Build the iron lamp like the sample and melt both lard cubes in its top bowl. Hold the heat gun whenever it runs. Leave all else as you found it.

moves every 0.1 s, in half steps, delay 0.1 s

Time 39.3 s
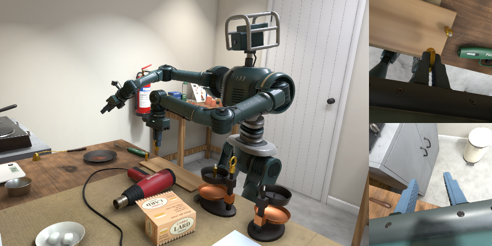C515 R393580610430566528536499593045e472529656 L474596532499600500427500569007e537556493

L555462421499486498500e553458418
L567468407501482497500e570462412
L571470399502482499500
L574470395502482499500
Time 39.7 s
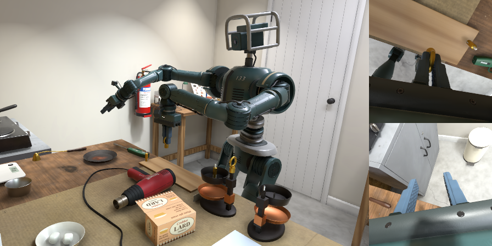C515 R393580610430566528536499593045e472529656 L487589513499600500420499559007e551548475

L572470396499480498500e589472435
L572470396499480498500e593464442
L572466396499482498500e593468452
L572466396499482498500
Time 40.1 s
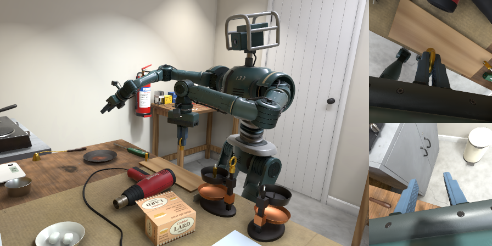C515 R393580610430566528536499593045e472529656 L503582491500600500412500547007e571542463

L570462397500482500500
L570458400500482500500
L568454401499482498500
L568450401499482498500
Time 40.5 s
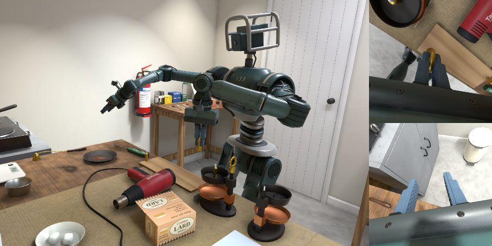C515 R393580610430566528536499593045e472529656 L518573469500600500406500535007e590538458

L566446402500482500500
L566444402500482500500
L566444405499482498500
L566448405499482498500
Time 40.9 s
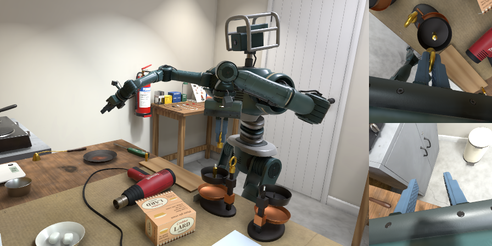C515 R393580610430566528536499593045e472529656 L533561448500600500402500522007e602535457

L564464406500482500500
L565482408500484500500
L560508415497486499500e533494503
L555528421497486499500
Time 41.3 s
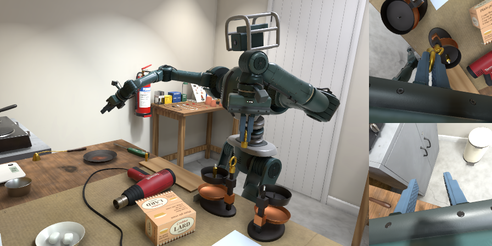C515 R393580610430566528536499593045e472529656 L547557428500600501400499510007e609533458

L547550431499486498500
L540562442499488498500
L529556459500492500500
L519540474
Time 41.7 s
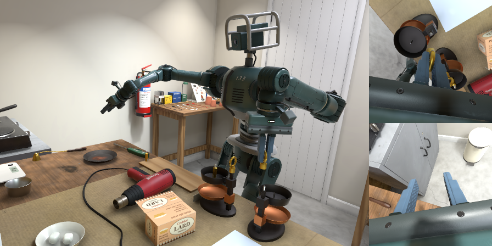C515 R393580610430566528536499593045e472529656 L555569416500600501400500501007e614535458

L509520488498498501500
hold
hold
hold
L493512497
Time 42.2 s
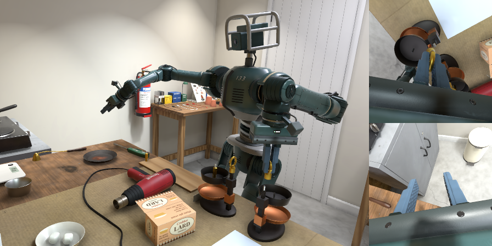C515 R393580610430566528536499593045e472529656 L557571414500600500400500500007e615535458

L487526494
L490530495
L494524499
L498516501
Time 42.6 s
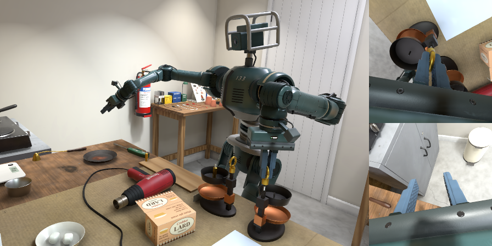C515 R393580610430566528536499593045e472529656 L555576413500600500400500500007e613537458

L501512502
L499508503
hold
hold
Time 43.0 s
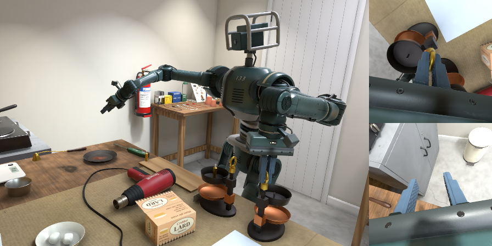C515 R393580610430566528536499593045e472529656 L555578413499600500400499500007e614537458

L499502503
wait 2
L501502502500550500500
L501502502500600500500
L501502502500620500500
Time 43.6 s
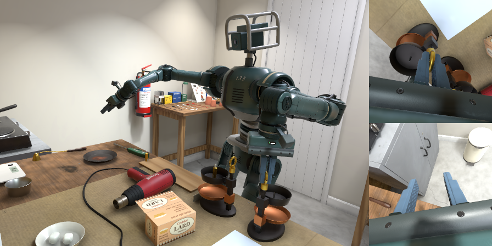C515 R393580610430566528536499593045e472529656 L555578413499600500406500535007e614537458

L501502502500622500500
L499502503500622500500
L499502503502622499500
L498502501502624499500
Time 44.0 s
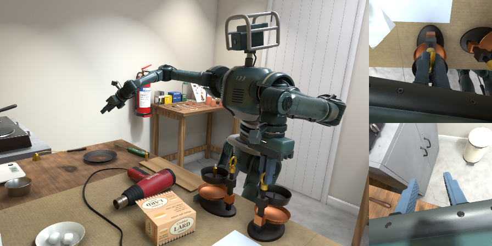C515 R393580610430566528536499593045e472529656 L555578413500600500468500595007e613537458

L498502501502622499500
L498502501502624499500e502494499
L499502503502624499500
L498502504502622499500
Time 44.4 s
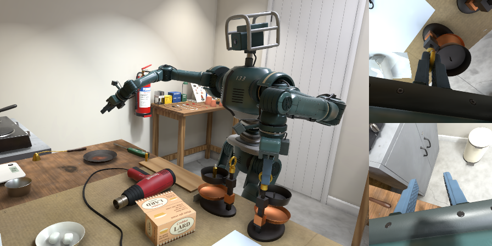C515 R393580610430566528536499593045e472529656 L555578412500600499554501584007e614537458

L498502504502614499533
L498502504502574499500
L499502503502528499500
hold
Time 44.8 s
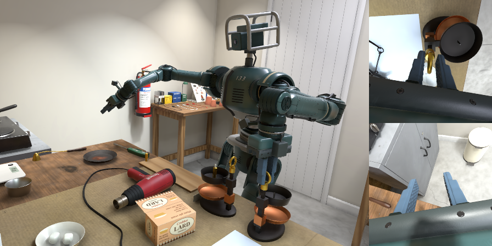C515 R393580610430566528536499593045e472529656 L555579413500600500590500543029e613537458

hold
L500500500
L500500500500492500500
L500500500500450500500
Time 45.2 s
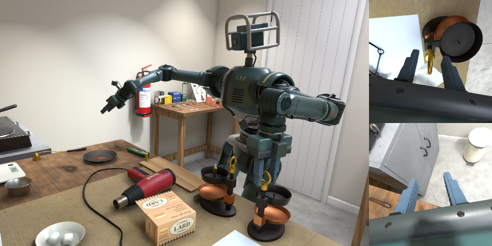C515 R393580610430566528536499593045e472529656 L555579413500600500589500545040e613537458

L500500500498406501500
L500500500498384501500
L500498500500380500500
L500500500500380500500
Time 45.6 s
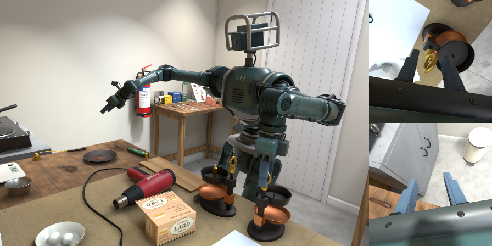C515 R393580610430566528536499593045e472529656 L555579413500600500532500595040e613537458

L500500500499378498500
L500500500499378498500
L498500501500380500500e502494499
L498500501498380501500
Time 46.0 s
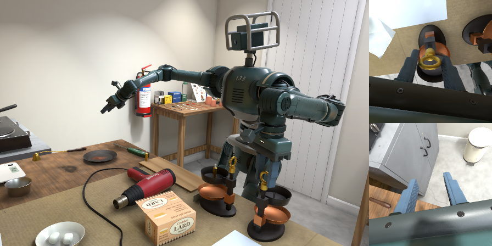C515 R393580610430566528536499593045e472528656 L555579413500600501445500584040e613537458

L500498500498380501500
L500500500500380500500
L500500500500388500460
L500500500499428498500
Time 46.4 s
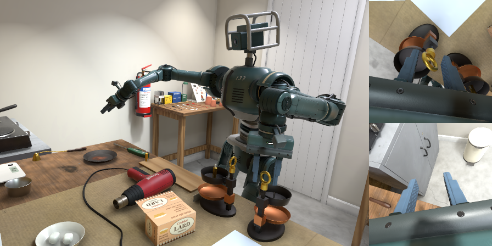C515 R393580610430566528536499593045e472528656 L555579413499600500401499513036e613537458

L500500500499480498500
L500500500500544500500
L500500500501594502500
L500502500502618499500
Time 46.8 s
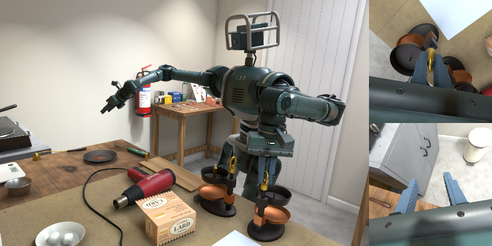C515 R393580610430566528536499593045e472528656 L555578413500600500406500535007e613537458

L498502501502622499500
L498502501502622499500
L498502501503620501500
L498502501502620499500
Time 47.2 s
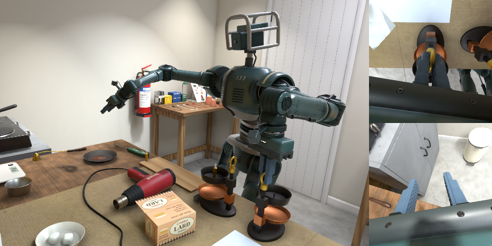C515 R393580610430566528536499593045e472528656 L555578413500600500469500595007e613537458

L498502504502622499500e502494499
L498502504502622499500
L498502504503622501500
L501502502502620499500
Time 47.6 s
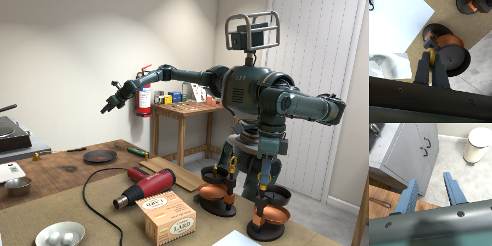C515 R393580610430566528536499593045e472528656 L554578413500600500554500584007e613537458

L502502503502614499533
L502502503502572499500
hold
hold
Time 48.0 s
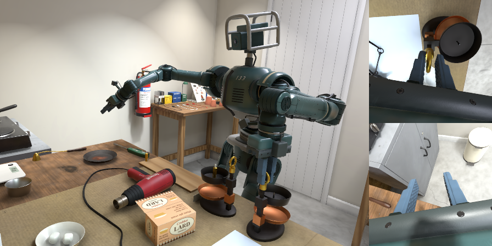C515 R393580610430566528536499593045e472528656 L555579413500600500590500543027e613537458

hold
L500500500500500500500
L500500500500492500500
L500500500500450500500
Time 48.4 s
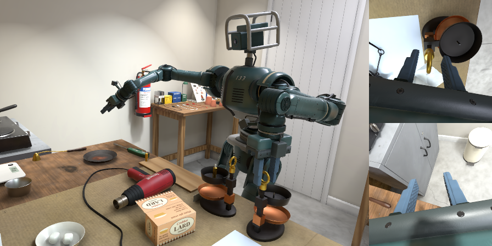C515 R393580610430566528536499593045e472528656 L555579413500600500589500545040e613537458

L500500500500406500500
L500500500500384500500
L500500500499380498500
L500500500499380498500
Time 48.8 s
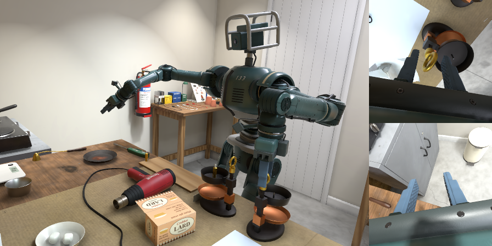C515 R393580610430566528536499593045e472528656 L555579413500600500532500595040e613537458

L500500500498380501500
L502500499498378501500e504494500
L502500499500378500500
L500500500500378500500
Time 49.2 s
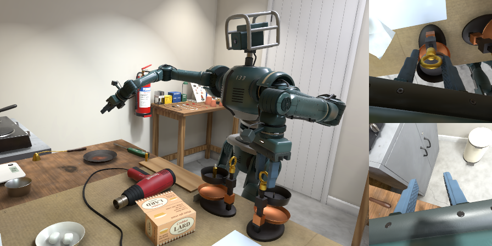C515 R393580610430566528536499593045e472528656 L555579413500600500446500584040e613537458

L498500501499378498500
L500500500499380498500
L500500500500388500460
L500500500500428500500
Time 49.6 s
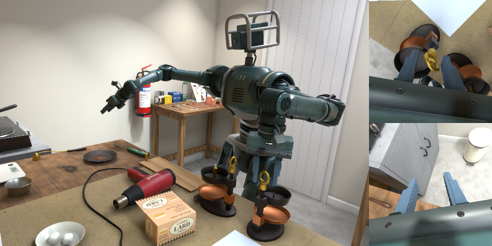C515 R393580610430566528536499593045e472528656 L555579413500600500401500513040e613537458

L500500500500472500500
hold
hold
hold
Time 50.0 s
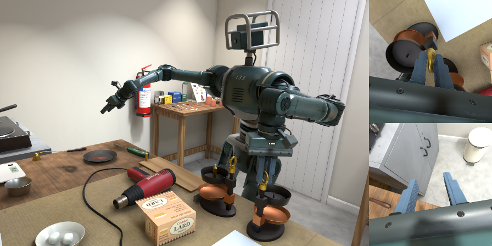C515 R393580610430566528536499593045e472528656 L554578413499600500400499500007e613537458

hold
hold
hold
L504502500499550498500
L504502500500600500500
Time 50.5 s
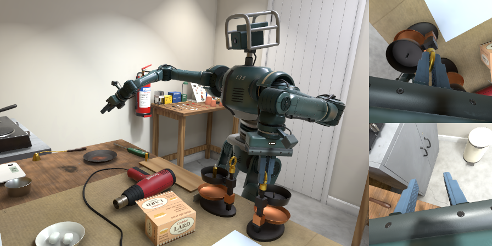C515 R393580610430566528536499593045e472528656 L554578413500600500401499513007e613537458

L504502500500622500500
L504502500500622500500
L504502500500622500500
L503502501500624500500
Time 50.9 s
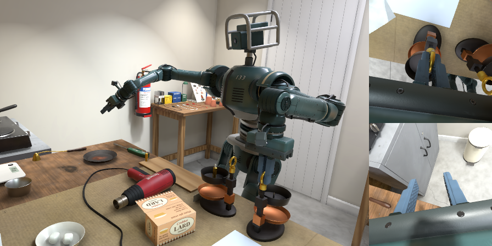C515 R393580610430566528536499593045e472528656 L554579413500600500448500585007e613538458

L503502501502624499500e502494499
L503502501502622499500
L503502501502624499500
L503502501502624499500
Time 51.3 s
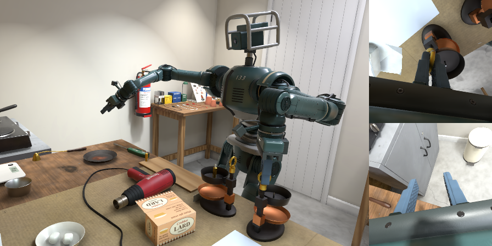C515 R393580610430566528536499593045e472528656 L554579413500600500534500594007e613537458

L504502502502624499500
L502502503502614499533
L502502503502572499500
L502502503502528499500
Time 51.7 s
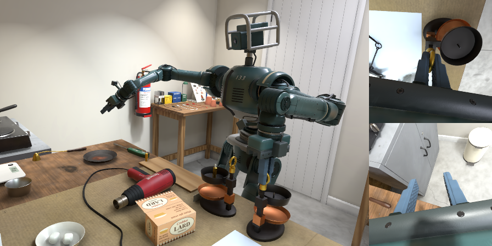C515 R393580610430566528536499593045e472528656 L555579413500600500589500546016e613537458

hold
hold
hold
L502498499500492500500
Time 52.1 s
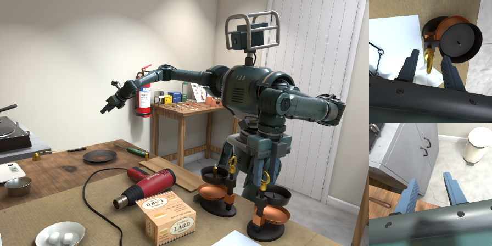C515 R393580610430566528536499593045e472528656 L555579413500600500590500543040e613537458

L500500500500450500500
L500500500500406500500
L500500500500386500500
L500500500499380498500
